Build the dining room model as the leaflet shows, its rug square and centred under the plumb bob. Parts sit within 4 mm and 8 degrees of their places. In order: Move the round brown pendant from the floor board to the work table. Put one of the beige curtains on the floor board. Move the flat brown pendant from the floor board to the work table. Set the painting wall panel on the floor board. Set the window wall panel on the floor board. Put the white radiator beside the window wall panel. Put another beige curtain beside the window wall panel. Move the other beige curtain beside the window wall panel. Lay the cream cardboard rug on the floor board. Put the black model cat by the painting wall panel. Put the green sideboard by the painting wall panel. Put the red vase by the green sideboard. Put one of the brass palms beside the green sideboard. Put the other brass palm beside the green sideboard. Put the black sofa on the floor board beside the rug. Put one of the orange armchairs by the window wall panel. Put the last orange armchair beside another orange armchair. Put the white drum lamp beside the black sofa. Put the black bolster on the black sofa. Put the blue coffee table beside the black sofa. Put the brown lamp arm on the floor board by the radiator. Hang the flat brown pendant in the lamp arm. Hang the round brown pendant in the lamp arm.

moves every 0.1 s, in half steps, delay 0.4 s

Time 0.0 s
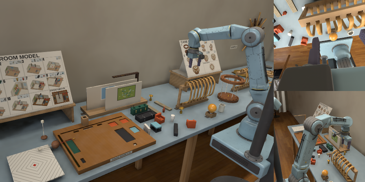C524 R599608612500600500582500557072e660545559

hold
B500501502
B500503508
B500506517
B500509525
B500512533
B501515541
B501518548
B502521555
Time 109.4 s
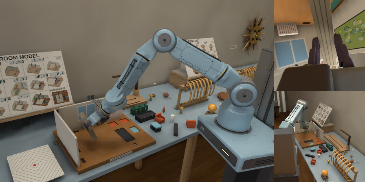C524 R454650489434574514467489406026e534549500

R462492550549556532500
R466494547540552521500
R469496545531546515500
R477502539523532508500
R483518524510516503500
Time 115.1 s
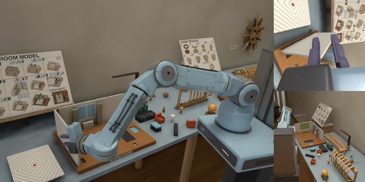C524 R442643428419534548471406517022e529574449

R500544500e499544502
R500514500
hold
hold
hold
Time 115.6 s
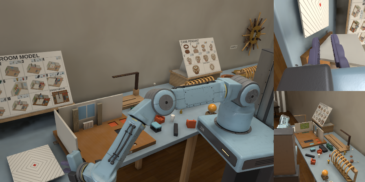C524 R442664426419533548471406517022e530595444

hold
R495520503
R492540506
R492550508e508550488
R490544508e512546485
R488534505e508546492
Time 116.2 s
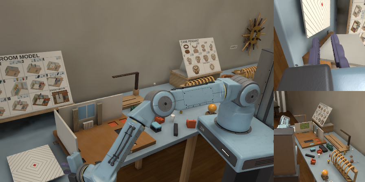C524 R442664426419533548471406517022e530597444

R488526507
R487514511
R485504510
R483500510
R483500510
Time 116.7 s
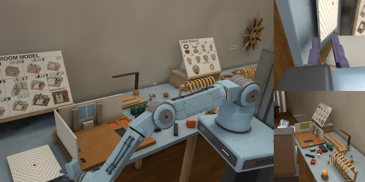C524 R439675428419534548471406517022e532609442

hold
hold
R500498500
R499498502500500500478
hold
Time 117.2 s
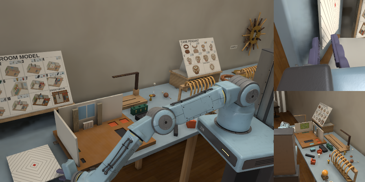C524 R435676431419534548471406517022e532613443

R500500500
hold
hold
hold
hold
